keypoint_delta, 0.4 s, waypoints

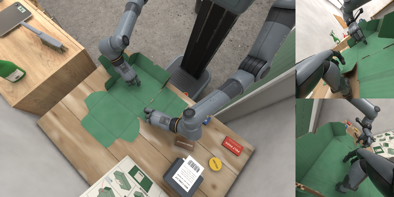R -101 736 369, 0 100 0, 65 -1 -76, 46, tips 16 3 123, 27 88 125, 6 44 74, -13 40 65. L 4 731 163, -39 91 15, 85 42 -32, 27, tips 17 -16 108, 27 -76 109, 6 -44 75, -13 -40 67. Base. Camera 754, -2 94 34, 100 2 0

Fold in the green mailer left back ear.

R498515501498500506503501499t501500500i500502500m500500500r500500500 L481495514494499503496497507t500500500i499500500m500500500r500500500 B500500500
